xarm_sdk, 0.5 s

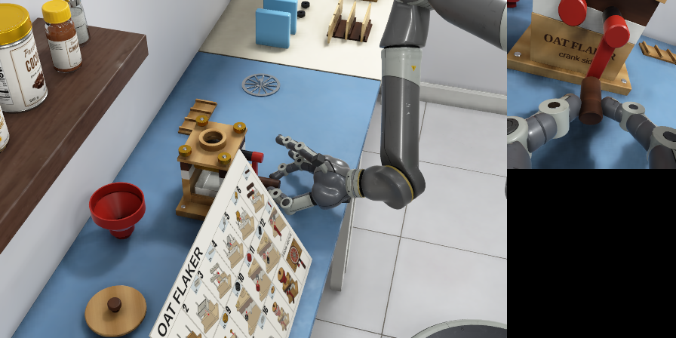R 612 43 43, 94 -1 -35, 8 -96 26, 17, tips 0 -22 175, 30 99 175, 0 18 177, -30 106 171. Base. Camera 236 1090 1098, 28 -68 -67, -93 -38 -1
arm.set_servo_cartesian([611.8, 42.8, 43.3, 143.6, -64.4, 38.5])
arm.set_gripper_position(95)
arm.move_thumb(0.0, -21.9, 174.8)
arm.move_index(30.3, 99.3, 175.0)
arm.move_middle(0.0, 18.4, 177.3)
arm.move_ring(-30.3, 106.2, 171.5)
base.move(0.0, 0.0, 0.0)

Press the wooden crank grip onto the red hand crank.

arm.set_servo_cartesian([625.1, 43.7, 44.1, 143.1, -64.5, 38.9])
arm.set_gripper_position(7)
arm.move_thumb(0.0, 0.4, 164.9)
arm.move_index(30.3, 99.2, 175.0)
arm.move_middle(0.0, -16.4, 159.0)
arm.move_ring(-30.3, 109.1, 169.7)
base.move(-0.2, 0.0, 0.0)
